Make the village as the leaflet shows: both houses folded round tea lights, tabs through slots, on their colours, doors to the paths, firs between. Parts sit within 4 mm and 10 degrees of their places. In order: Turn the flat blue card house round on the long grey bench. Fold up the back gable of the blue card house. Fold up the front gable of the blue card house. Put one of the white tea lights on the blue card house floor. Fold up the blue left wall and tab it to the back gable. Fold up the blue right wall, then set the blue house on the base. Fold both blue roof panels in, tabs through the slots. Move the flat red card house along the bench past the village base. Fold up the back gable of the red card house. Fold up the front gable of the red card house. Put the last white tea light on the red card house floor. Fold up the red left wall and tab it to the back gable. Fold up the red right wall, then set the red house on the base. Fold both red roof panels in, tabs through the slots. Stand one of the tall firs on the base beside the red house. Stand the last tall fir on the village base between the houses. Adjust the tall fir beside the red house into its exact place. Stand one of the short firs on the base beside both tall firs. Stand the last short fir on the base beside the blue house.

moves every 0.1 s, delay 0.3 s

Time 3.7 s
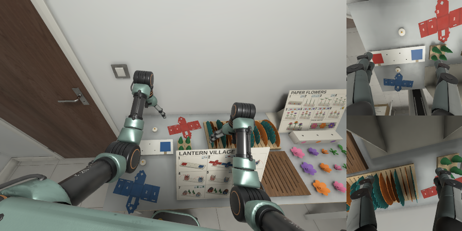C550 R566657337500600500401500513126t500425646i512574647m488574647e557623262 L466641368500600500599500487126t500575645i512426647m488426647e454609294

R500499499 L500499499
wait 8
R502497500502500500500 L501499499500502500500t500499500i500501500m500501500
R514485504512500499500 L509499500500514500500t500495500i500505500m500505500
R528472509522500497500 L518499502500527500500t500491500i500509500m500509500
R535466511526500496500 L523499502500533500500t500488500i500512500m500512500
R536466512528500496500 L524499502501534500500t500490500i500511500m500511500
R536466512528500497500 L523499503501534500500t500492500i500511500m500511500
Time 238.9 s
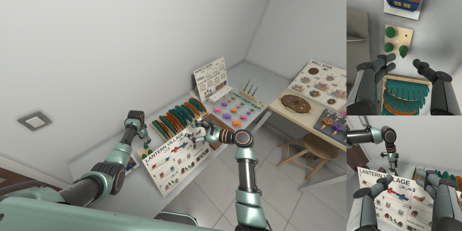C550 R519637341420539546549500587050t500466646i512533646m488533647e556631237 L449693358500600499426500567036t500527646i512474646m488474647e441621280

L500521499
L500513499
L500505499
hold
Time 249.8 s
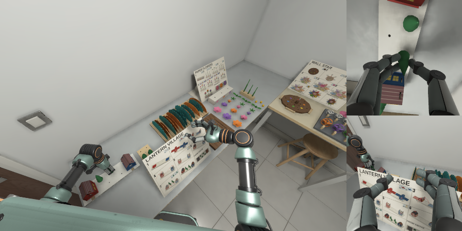C550 R520637341420539546549500587050t500466646i512533646m488533647e557631237 L402704316500600500425500567014t500516646i512484647m488486647e399620240

L500503499
hold
hold
L500499498
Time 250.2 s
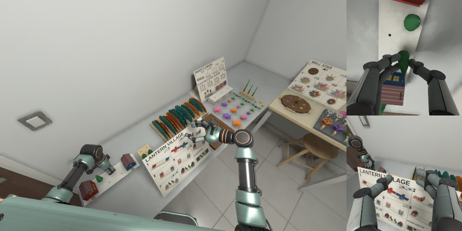C550 R519637341420539546549500587050t500466646i512533646m488533647e556631238 L402705317500600501426499567014t500516646i512484647m488486647e399621241

L500496498
L499496498
L499498499
L500500499i500507497
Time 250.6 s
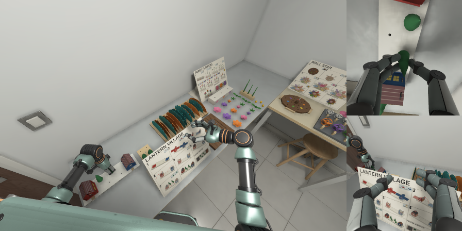C550 R519637341420539546549500587050t500466646i512533646m488533647e556631237 L402704316500600500426500567014t500516646i512484647m488486647e399620241

L501502499
L501503499
L500503499
hold
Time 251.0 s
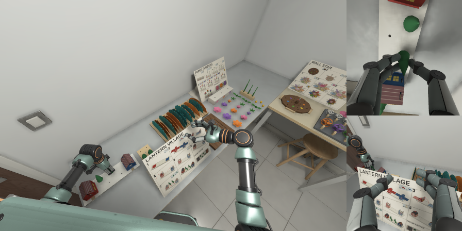C550 R519637341420539546549500587050t500466646i512533646m488533647e556631237 L402704316500600500426500567014t500516646i512484647m488486647e399620240

L500503498
hold
hold
L500499498
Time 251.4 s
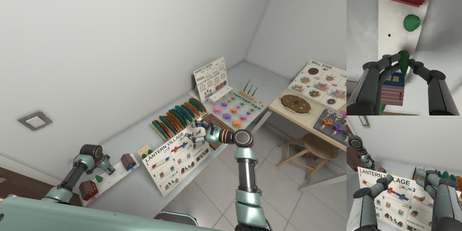C550 R519637341420539546549500587050t500466646i512533646m488533647e556631238 L401705317500600501426499567014t500516646i512485646m488486647e399621241

L500496498
L499496500
L499497501
L499500501
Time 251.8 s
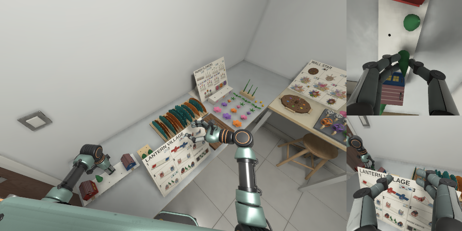C550 R519637341420539546549500587050t500466646i512533646m488533647e556631237 L402704316500600501426499567014t500516646i512485646m488486647e399620241

L500502500
L501503499
L501503499
hold
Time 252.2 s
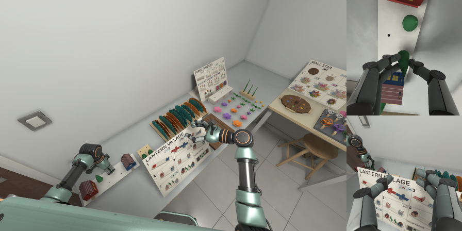C550 R519637341420539546549500587050t500466646i512533646m488533647e556631237 L401704317500600500426500567014t500516646i512485646m488486647e399620241

L500503498
hold
hold
L500499498
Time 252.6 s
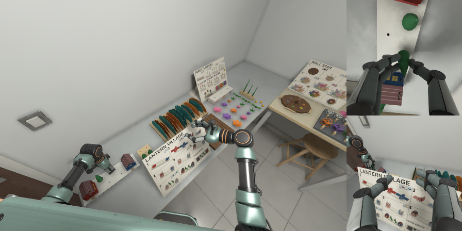C550 R519637341420539546549500587050t500466646i512533646m488533647e556631238 L401705318500600501426499567014t500516646i512485646m488486647e399621242

L500496498
L500496497
L500498496
L501500496
L502501498
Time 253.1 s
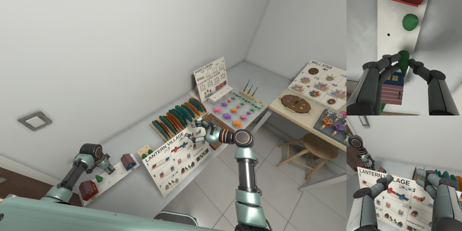C550 R520637341420539546549500587050t500466646i512533646m488533647e557631237 L401704317500600500426499567014t500516646i512484646m488486647e399620241

L501503499
L501503500
L500503499
hold
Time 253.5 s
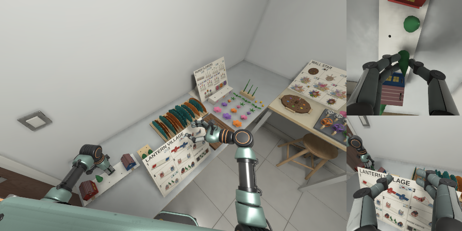C550 R519637341420539546549500587050t500466646i512533646m488533647e556631237 L402705316500600501426499567014t500516646i512484646m488486647e399620241

hold
L499499498
L499496498
L499496499
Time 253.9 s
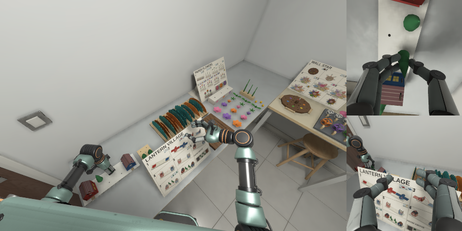C550 R519637341420539546549500587050t500466646i512533646m488533647e556631238 L401705317500600501426499567014t500516646i512485646m488486647e399621241

L500497501
L500500500
L501502500
L501503499
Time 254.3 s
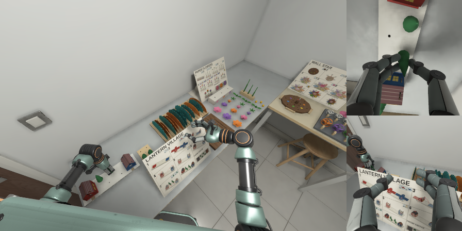C550 R520637341420539546549500587050t500466646i512533646m488533647e557631237 L401704316500600500425500567014t500516646i512484646m488486647e398620241

L500503499
hold
hold
hold
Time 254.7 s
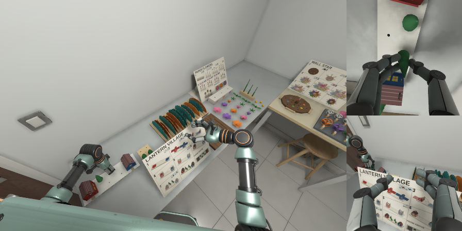C550 R519637341420539546549500587050t500466646i512533646m488533647e556631237 L401705317500600501426499567014t500516646i512485646m488486647e399620241

L500499498
L500496498t500491496i500506499
L500496498
L501498497
L502500497
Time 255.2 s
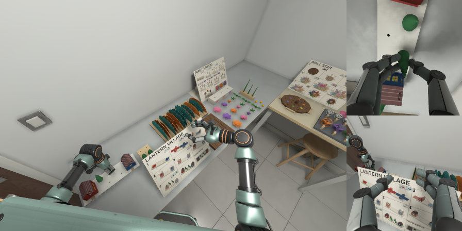C550 R519637341420539546549500587050t500466646i512533646m488533647e556631237 L401704317500600500426499567014t500516646i512484646m488486647e398620241

L501502498
L501503499
L500503500
hold
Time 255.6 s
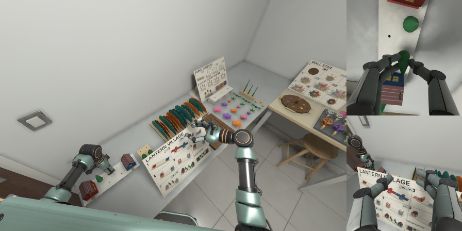C550 R519637341420539546549500587050t500466646i512533646m488533647e556631237 L401704316500600500426500567014t500516645i512484647m488486647e399620240

hold
hold
L500499498
L500496498
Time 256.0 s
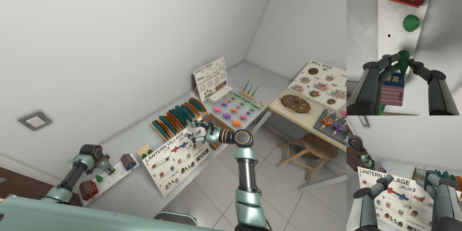C550 R519637341420539546549500587050t500466646i512533646m488533647e556631238 L401705317500600501426499567014t500516645i512484647m488486647e398620241

L501496498
hold
L502500498
L502502499
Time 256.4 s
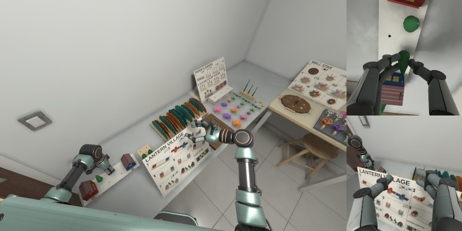C550 R520637341420539546549500587050t500466646i512533646m488533647e557631237 L402704316500600500425500567014t500516645i512484647m488486647e398620240

L501503499
L500503500
hold
hold
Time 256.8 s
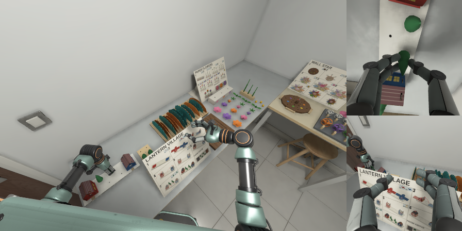C550 R519637341420539546549500587050t500466646i512533646m488533647e556631237 L402705316500600501426499567014t500516645i512484647m488486647e399620240

hold
L499499498i500507497m500506498
L500496498
L501496500
L502497502
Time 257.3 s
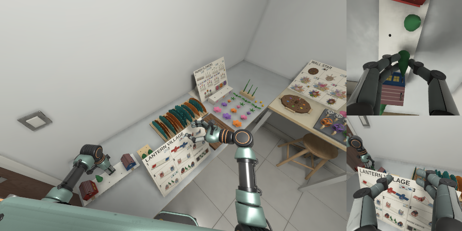C550 R519637341420539546549500587050t500466646i512533646m488533647e556631238 L402705317500600501426499567014t500516645i512484647m488486647e399621241

L502500501
L502502500
L501503499
L500503499
